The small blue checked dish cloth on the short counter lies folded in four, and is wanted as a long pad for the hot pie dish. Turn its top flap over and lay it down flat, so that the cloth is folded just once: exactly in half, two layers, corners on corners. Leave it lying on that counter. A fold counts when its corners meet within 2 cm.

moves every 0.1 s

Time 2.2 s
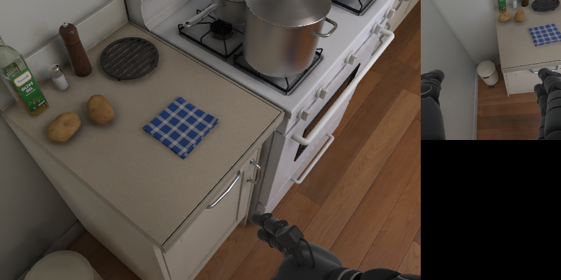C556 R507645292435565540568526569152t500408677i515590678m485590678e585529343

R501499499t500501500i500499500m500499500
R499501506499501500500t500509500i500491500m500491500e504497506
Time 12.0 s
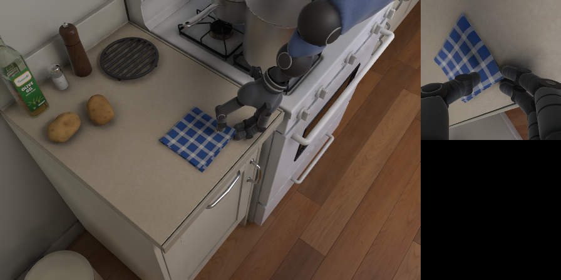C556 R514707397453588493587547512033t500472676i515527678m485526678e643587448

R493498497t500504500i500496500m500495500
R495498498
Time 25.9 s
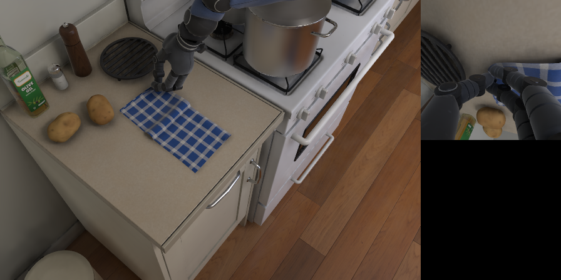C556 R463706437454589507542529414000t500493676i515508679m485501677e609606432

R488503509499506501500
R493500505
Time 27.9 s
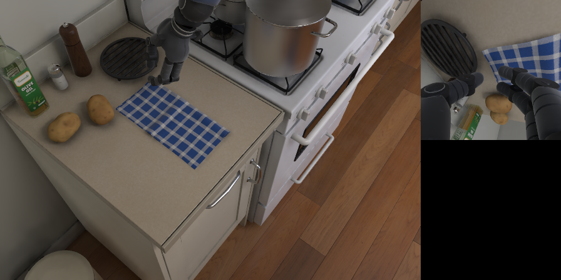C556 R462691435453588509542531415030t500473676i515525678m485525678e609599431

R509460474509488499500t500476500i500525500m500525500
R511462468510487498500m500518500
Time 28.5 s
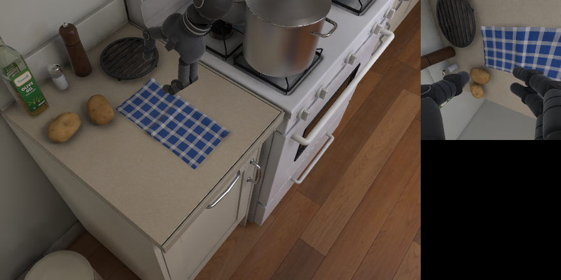C556 R470671414452587514564545437071t500453676i515546678m485546678e614579430

R507489479503495499500
R504495489502497499500
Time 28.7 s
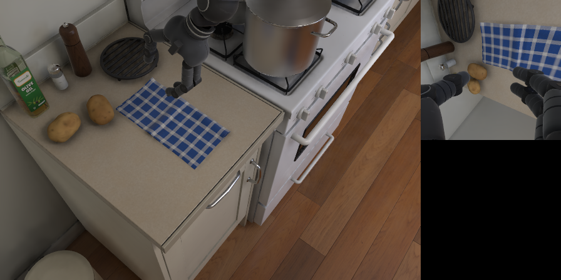C556 R471669411452587514566546440071t500453676i515546678m485546678e615577430

hold
R500499498
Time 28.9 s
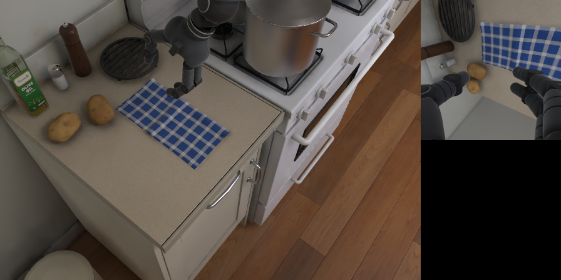C556 R471669411452587514566546441071t500453676i515546678m485546678e615576430

hold
hold
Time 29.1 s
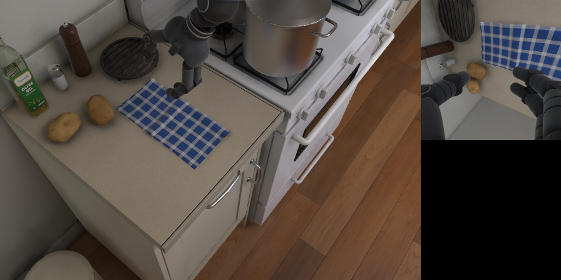C556 R471669411452587514566546441071t500453676i515546678m485546678e615576429

hold
hold
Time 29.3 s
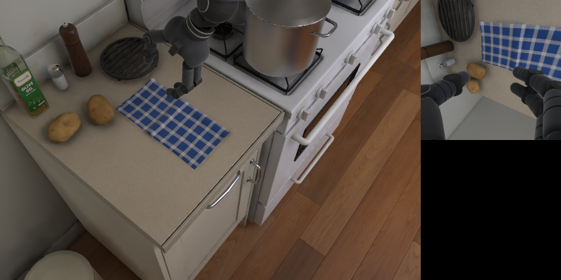C556 R471669411452587514566546441071t500453676i515546678m485546678e615576429

hold
hold
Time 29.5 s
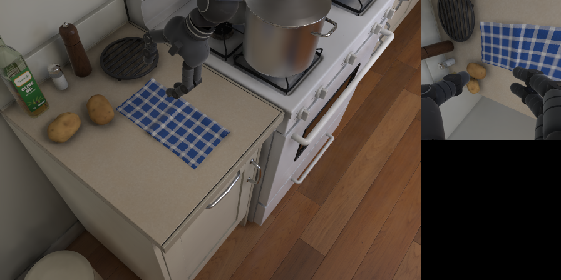C556 R471669411452587514566546441071t500453676i515546678m485546678e615576429

hold
hold
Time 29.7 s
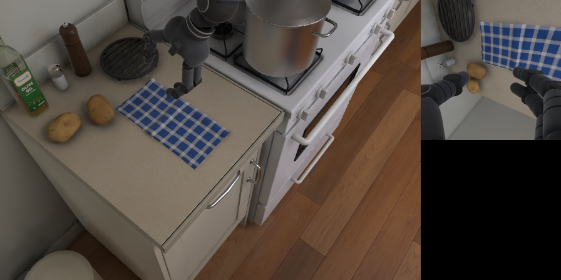C556 R471669411452587514566546441071t500453676i515546678m485546678e615576429

done
